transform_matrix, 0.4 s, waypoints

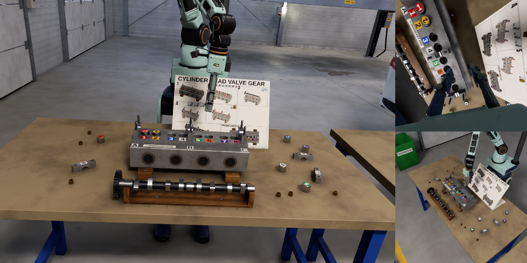R 487 47 1030, 0 -7 -100, -100 8 0, 48. Base. Camera 1583 -66 1387, -92 7 -39, 4 100 7
matrix: -0.083 -0.997 -0.003 0.487 -0.994 0.083 -0.075 0.047 0.075 -0.003 -0.997 1.030; gripper: 0.048
base: 0.000 0.000 0.000

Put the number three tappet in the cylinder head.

matrix: -0.138 -0.990 -0.008 0.436 -0.989 0.138 -0.050 0.186 0.050 0.001 -0.999 1.023
